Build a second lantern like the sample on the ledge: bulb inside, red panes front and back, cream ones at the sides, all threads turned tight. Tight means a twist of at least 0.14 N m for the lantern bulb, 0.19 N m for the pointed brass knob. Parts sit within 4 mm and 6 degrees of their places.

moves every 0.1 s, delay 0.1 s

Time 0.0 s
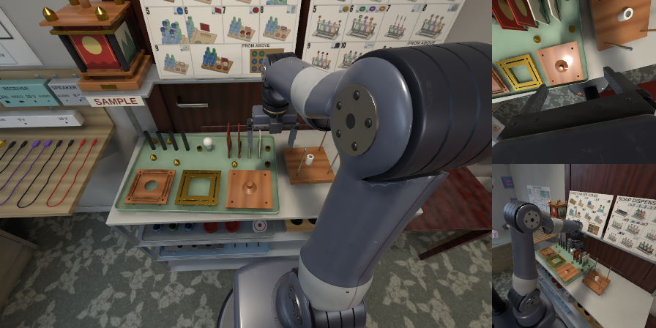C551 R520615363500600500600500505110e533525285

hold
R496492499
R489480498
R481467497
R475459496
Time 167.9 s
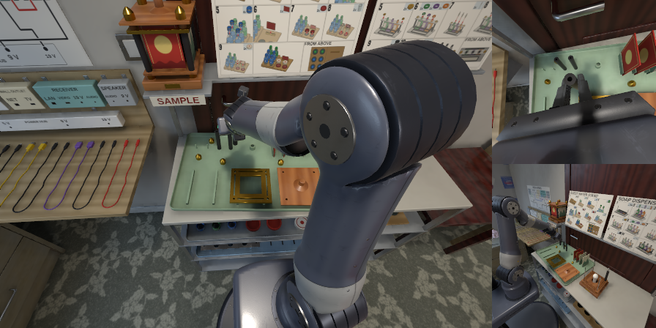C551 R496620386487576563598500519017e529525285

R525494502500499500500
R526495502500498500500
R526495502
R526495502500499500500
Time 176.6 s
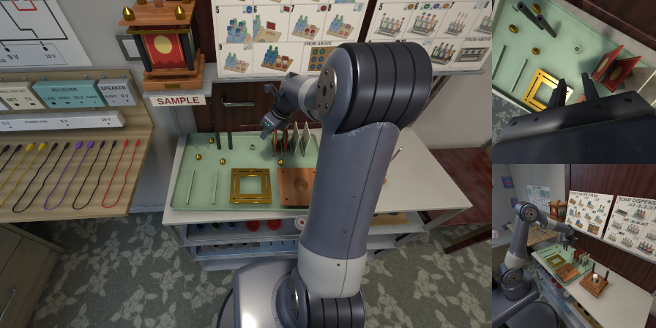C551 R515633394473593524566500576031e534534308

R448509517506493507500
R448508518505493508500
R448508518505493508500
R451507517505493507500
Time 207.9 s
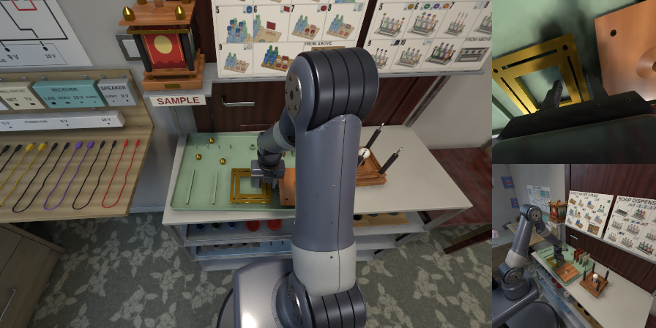C551 R520667359500600500600500499050e528537314

R500499500
R500499500500501500460
R500499500500501500460
R500500499500500500460
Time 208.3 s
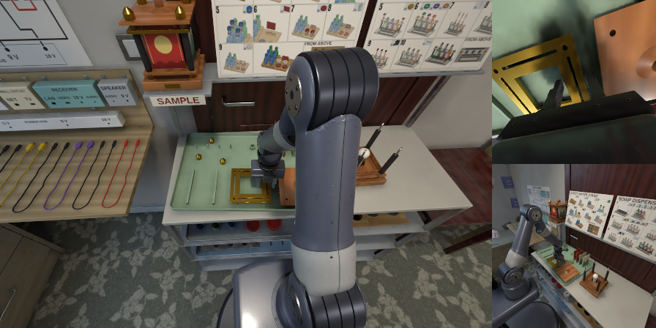C551 R520667359500600500600500498036e528537314

R500500499500500501464
hold
R501500499500500500500
hold
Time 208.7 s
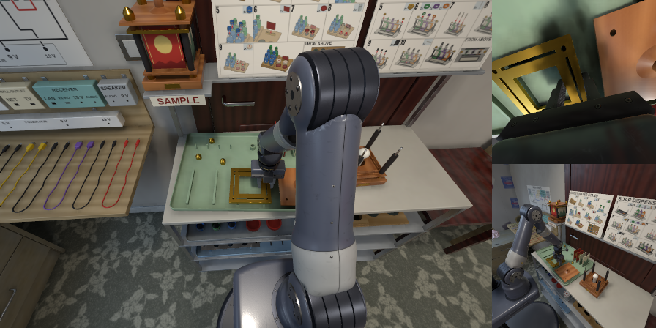C551 R520667359500600500600500498034e528537314

hold
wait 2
R506488501
R513476502
R526468506500499501500
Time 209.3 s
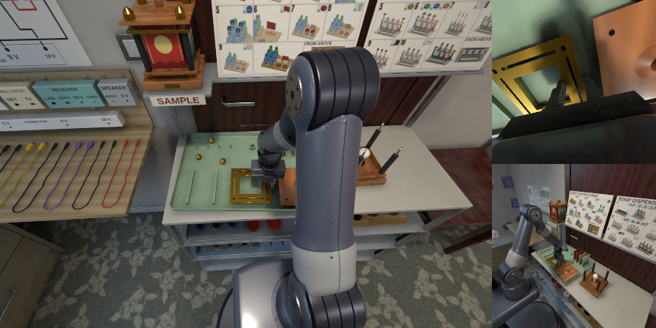C551 R522664359501600500600499498034e530535310

R536466508
R542466509500499500500
R542466509
R542466509500499500500
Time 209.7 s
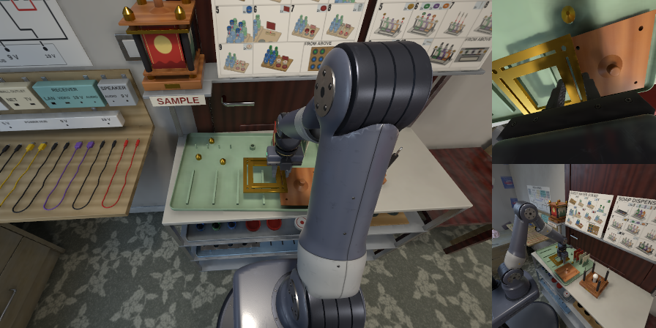C551 R537650362500600499600500500034e538531302

R542466509
R541467509501499500500
R541467509
R542467509500499500500
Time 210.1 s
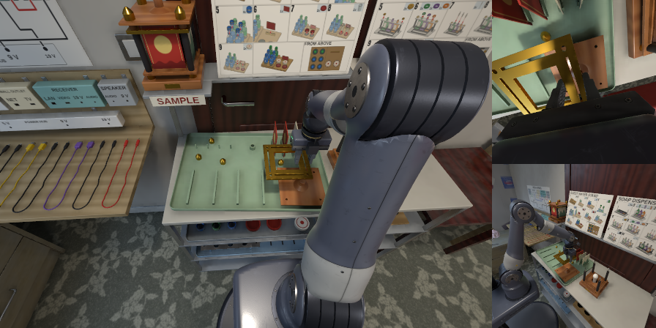C551 R555636366500600500600500502034e543529297

R542467509
R542468509500499500500
R543471509
R546476510500499500500
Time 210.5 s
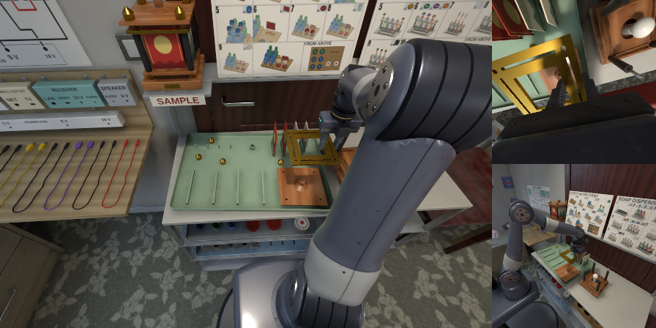C551 R573622370500600500600500503034e549529297

R548482511
R550489511500499500500
R552495511
R552500511501499500500
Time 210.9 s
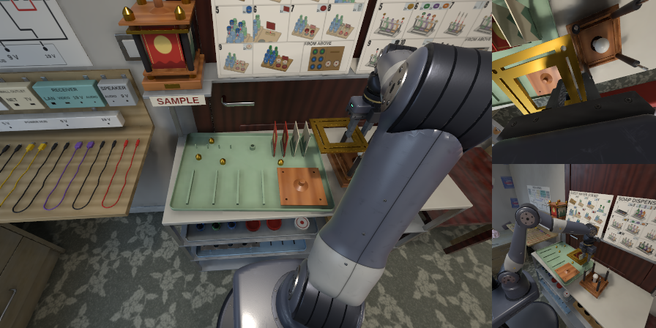C551 R595616375500600499600500505034e559534304

R551503511501499500500
R551504511500499500500
R549505511500499500500
R536509508
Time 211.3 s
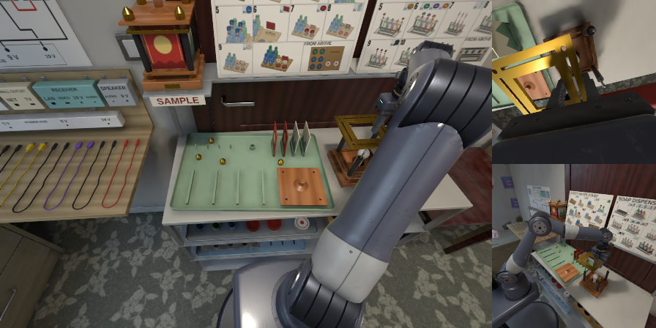C551 R617618379500600500600500506034e571544313

R522511504
R509507501
hold
hold
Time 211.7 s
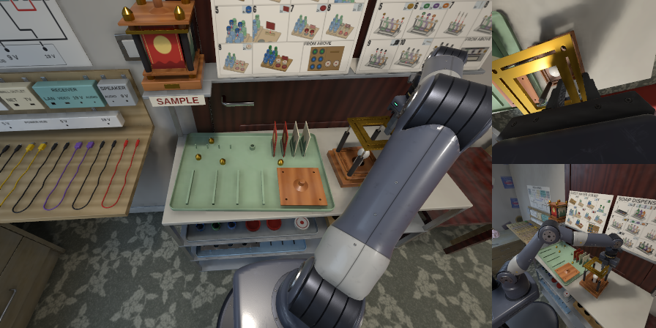C551 R626622381500600500600500507034e575548315

hold
hold
R499498499500499501500
hold
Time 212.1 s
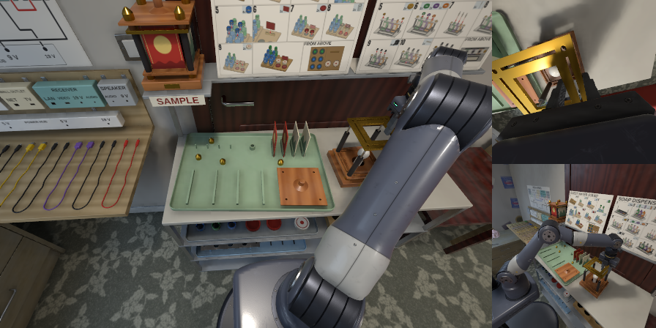C551 R626622381500600500600500507034e575548315

hold
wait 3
R499503499
R499507499
R499507499500500500500
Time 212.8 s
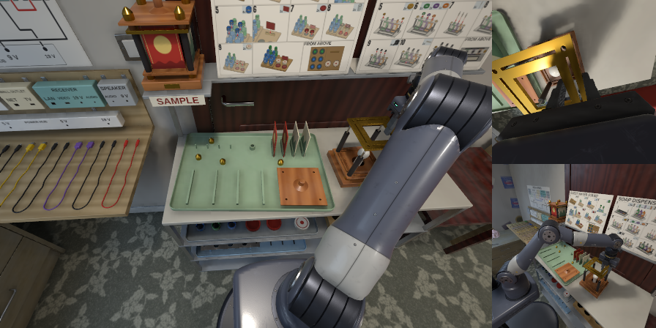C551 R626623381500600500600500508034e575548315

R499505499
hold
R500500499
hold
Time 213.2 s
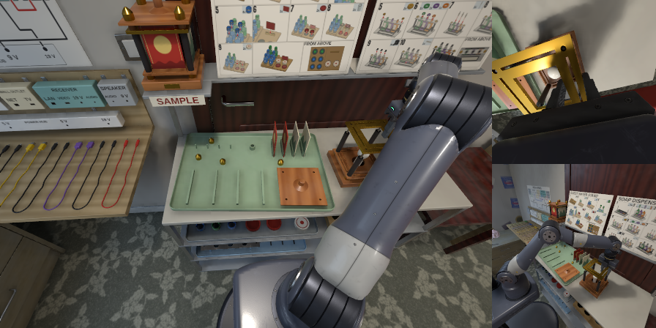C551 R626625381500600500600500508034e575549315

hold
R499498499
hold
R498498499
hold
R498498498
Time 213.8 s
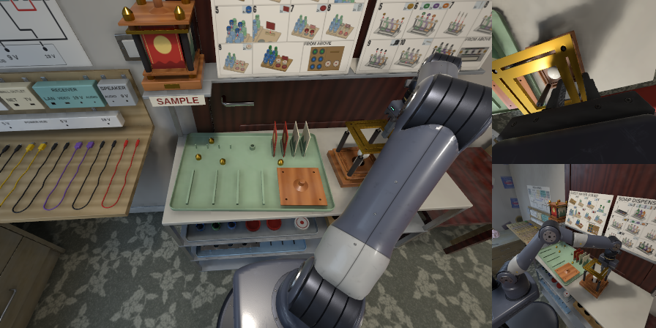C551 R625625381500600500600500508034e575549315

hold
R499498499
hold
R499502499
R500510499
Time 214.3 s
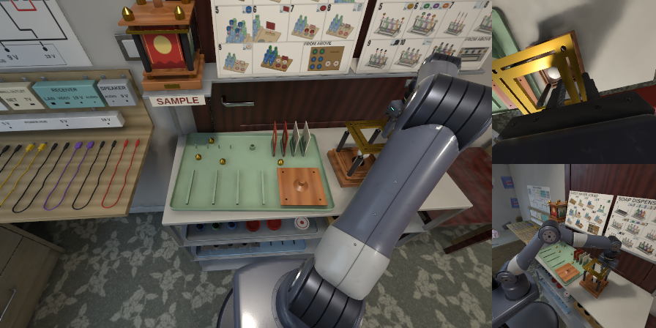C551 R625626381500600500600500508034e575548315

R500514499
R500515499
R500519499
R500522499
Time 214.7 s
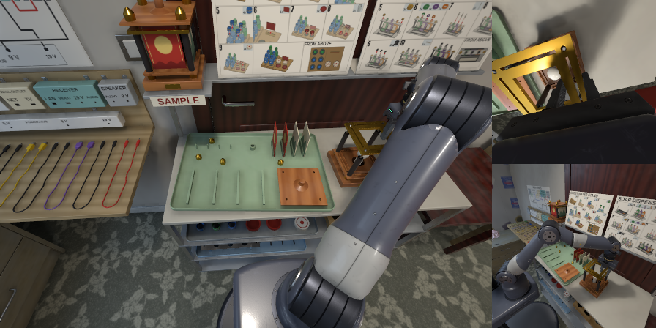C551 R626628382501600501600499508034e576549316

R500521499
R499505499
R499498498
hold
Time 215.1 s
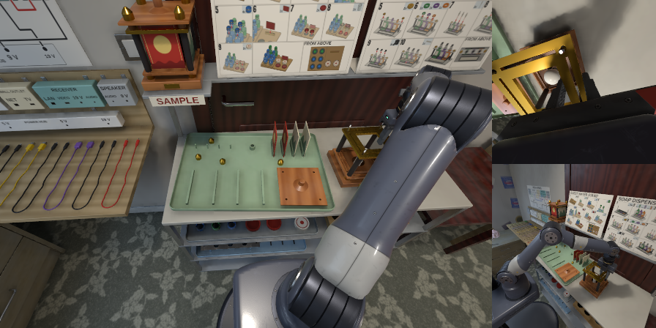C551 R625633381500600500600500508034e576550317

hold
R499499499500500500511
hold
hold
hold
